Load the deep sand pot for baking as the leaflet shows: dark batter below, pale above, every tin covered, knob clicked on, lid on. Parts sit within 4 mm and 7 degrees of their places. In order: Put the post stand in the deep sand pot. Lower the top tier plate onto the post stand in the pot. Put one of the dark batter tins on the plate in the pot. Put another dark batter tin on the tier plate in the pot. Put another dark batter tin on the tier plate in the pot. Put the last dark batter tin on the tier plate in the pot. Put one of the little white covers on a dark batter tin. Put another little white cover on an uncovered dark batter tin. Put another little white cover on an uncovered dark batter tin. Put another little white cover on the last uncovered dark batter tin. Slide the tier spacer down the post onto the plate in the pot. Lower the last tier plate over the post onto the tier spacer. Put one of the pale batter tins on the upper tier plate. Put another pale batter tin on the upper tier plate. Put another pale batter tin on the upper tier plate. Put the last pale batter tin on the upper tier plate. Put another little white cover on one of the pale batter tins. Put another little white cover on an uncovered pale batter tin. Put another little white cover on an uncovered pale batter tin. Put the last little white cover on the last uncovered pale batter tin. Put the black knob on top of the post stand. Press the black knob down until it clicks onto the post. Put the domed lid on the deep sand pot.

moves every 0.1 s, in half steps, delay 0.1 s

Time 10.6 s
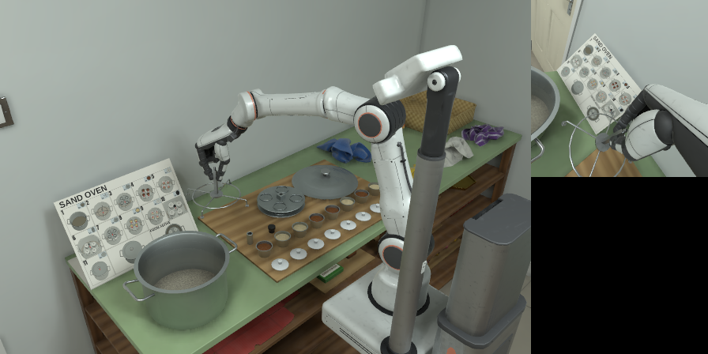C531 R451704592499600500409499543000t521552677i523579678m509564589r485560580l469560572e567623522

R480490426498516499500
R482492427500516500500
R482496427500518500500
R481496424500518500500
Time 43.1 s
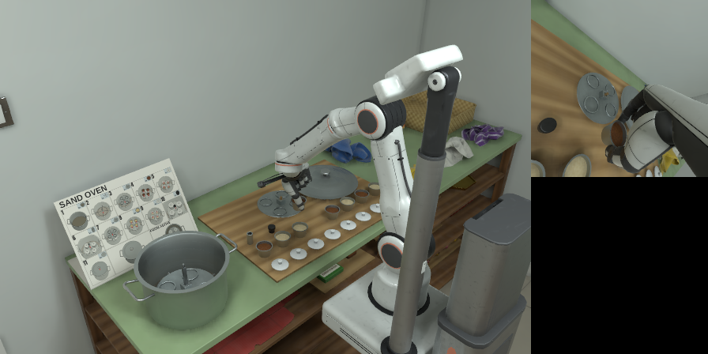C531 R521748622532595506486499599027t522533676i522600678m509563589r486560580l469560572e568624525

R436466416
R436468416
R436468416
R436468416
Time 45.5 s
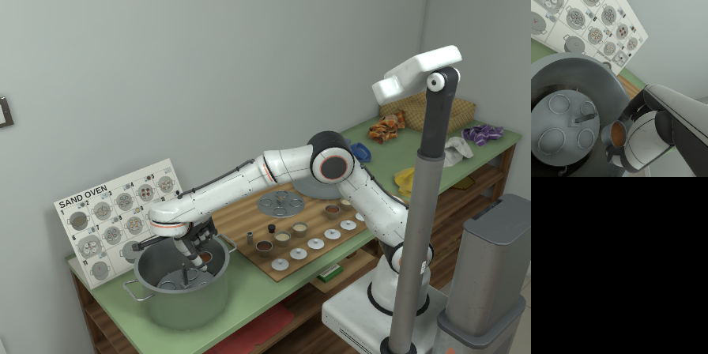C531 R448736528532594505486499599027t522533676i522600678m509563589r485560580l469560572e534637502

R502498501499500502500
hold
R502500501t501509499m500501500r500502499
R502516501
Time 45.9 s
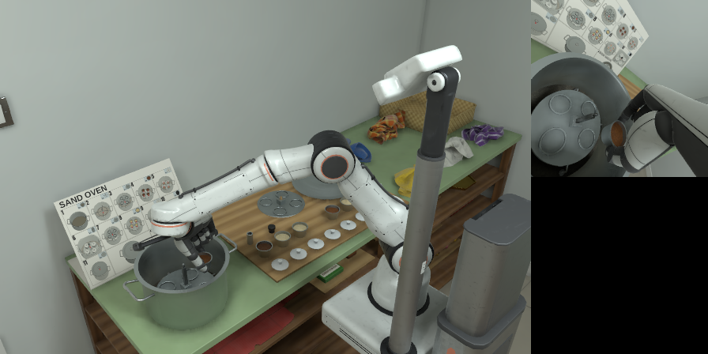C531 R447736529532595505486500599028t522533676i522600678m509563589r486560580l469560572e534637502

R503536499498500499500
R503554499
R500564500
R503564499
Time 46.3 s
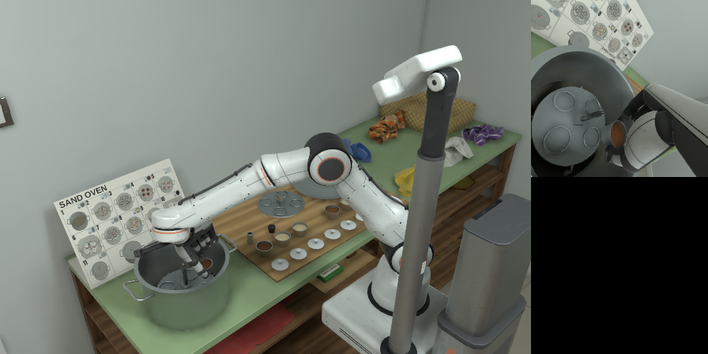C531 R447745528533594504486501599028t522533676i522600678m509564589r486561579l469560572e530640502

R503558499
R503540499
R503524499t501507499i500493499
R502508501t500502500i500498500
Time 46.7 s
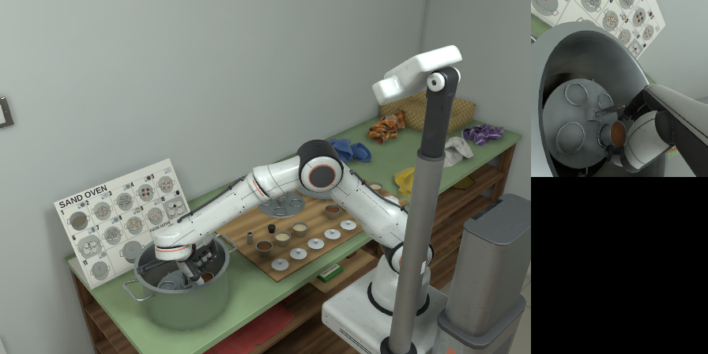C531 R447756528533594504486500599028t522533677i522600678m509564589r486561579l469560572e527643501

R502502501t500499500i500501500
Rt500499500
Rt500498500i500502500
Rt500498500i500502500
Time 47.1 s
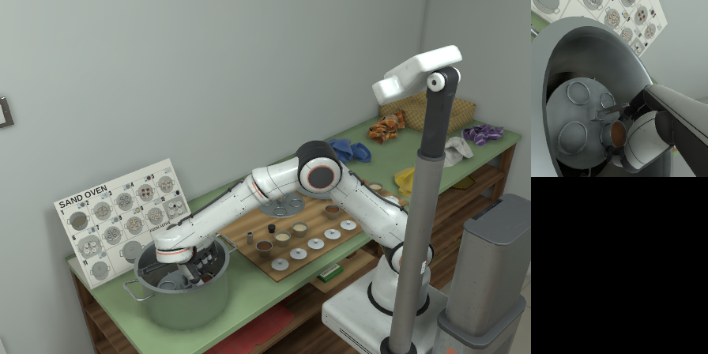C531 R447757528532595504486500599031t522531677i522602678m509564589r486561579l469560572e527643501

Rt500493500i500506500m500499502r500499502l500499502
Ri500505500m500499508
Rt499496500m500497511r500497508l501497507
Rm500498510r500498505l501498504
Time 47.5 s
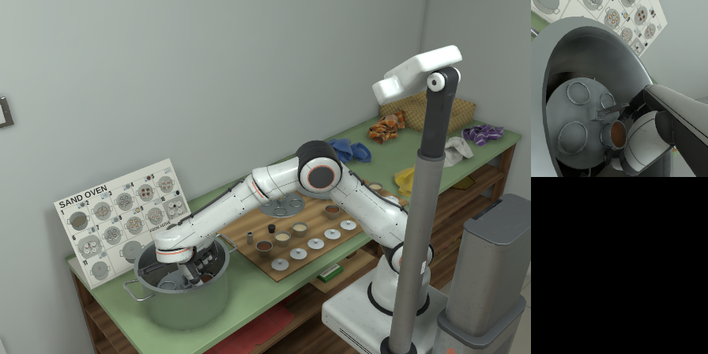C531 R447757528532595504486500599039t522525677i521608678m509561599r486559585l469557577e527643501

Rm500500507r500498509l501498507
Rm500501505r500499507l501499506
Rr500499506
Ri500501500
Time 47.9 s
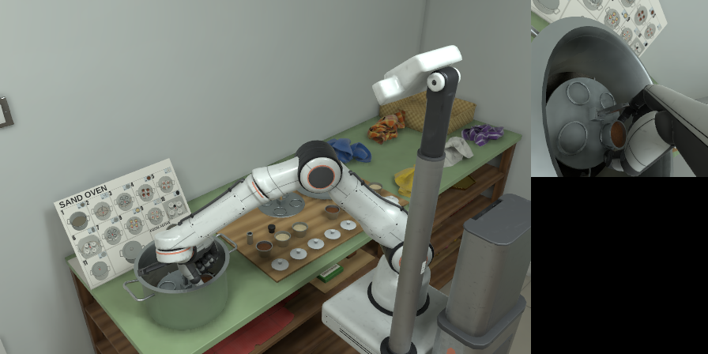C531 R447757528532595504486500599040t521524677i521609678m509562605r486557593l469555584e527643501

Rl500500501
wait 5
R504470500
R504440500
R502412501
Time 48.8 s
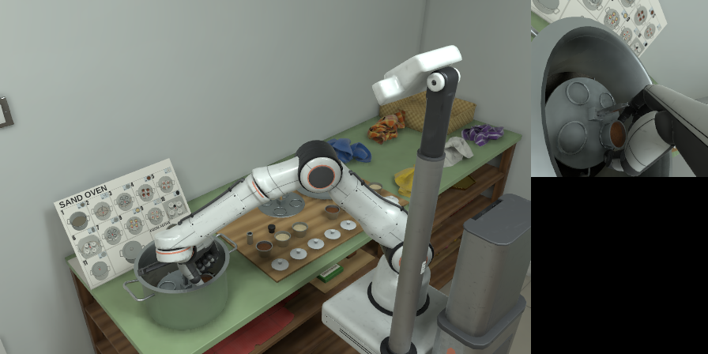C531 R448753528532595504486500599040t521524677i521609678m509562605r486557593l469555584e529641502

R504402502
R514396512
R531410528
R553440549
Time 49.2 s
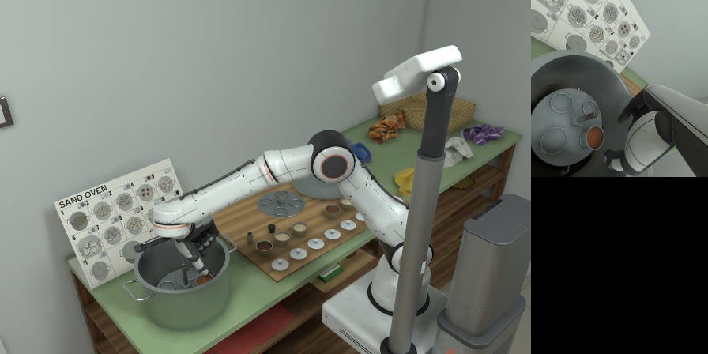C531 R449733530531595504485500599040t521524677i521609678m509562605r486557593l469555584e538634503

R574470569t500497500i500502500
R581494577t500496500i500503500
R583502578t500497500
R581506574
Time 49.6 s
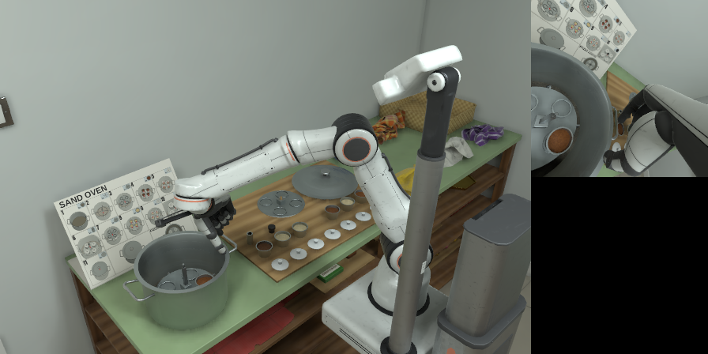C531 R464727545532595504485501599044t521522677i521611678m509562605r486557593l469555584e553626508

R582510575
R581514577
R580518576
R580520576
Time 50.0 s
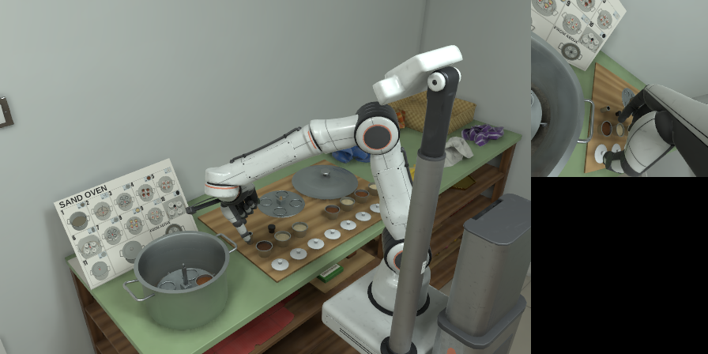C531 R481730561532595503485501599044t521521677i521612678m509562605r486557593l469555584e565622511

R582522575
R581524574
R581526574
R579526573
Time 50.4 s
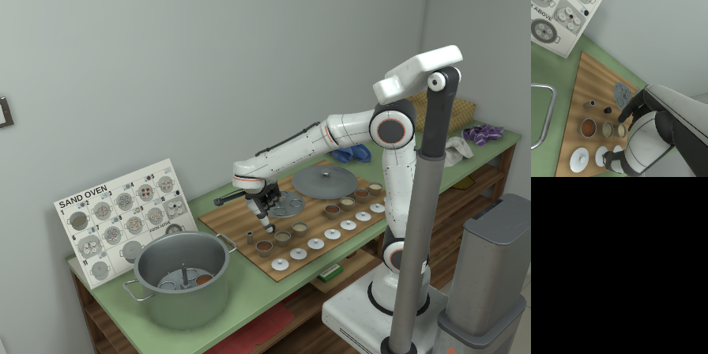C531 R501736579532595503486502599044t521521677i521612678m509562605r486557593l469555584e573621512

R578524575
R580524576
R581526574
R579526573
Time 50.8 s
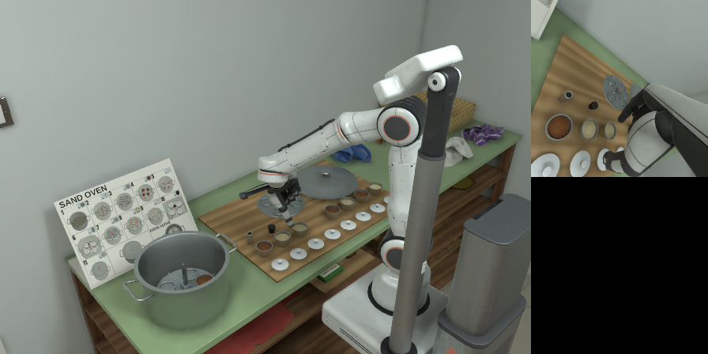C531 R515741593532595503486502599044t521521677i521612678m509562605r486557593l469555584e578620513

R577524573
R578524575
R578526575
R578526575
